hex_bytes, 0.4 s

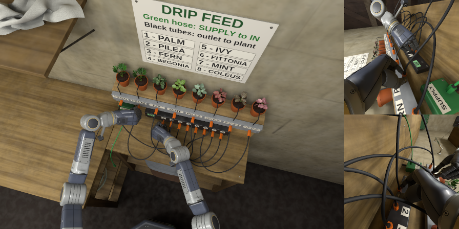R -45 1144 401, 14 57 81, -99 0 17, 1, tips 13 35 124, 16 57 126, 7 45 63, -10 43 56, -22 42 51. L -159 1032 436, 31 57 76, -93 1 38, 1, tips 17 -36 125, 16 -58 125, 7 -45 62, -10 -43 56, -22 -42 50. Base. Camera 1985, 1 93 38, 100 -1 0

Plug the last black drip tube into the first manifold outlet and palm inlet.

7BB7F0821800800800FFF8008008008008008008008008008008008008008008007B5817819800800800FFF800800800800800800800800800800800800800800800800800800
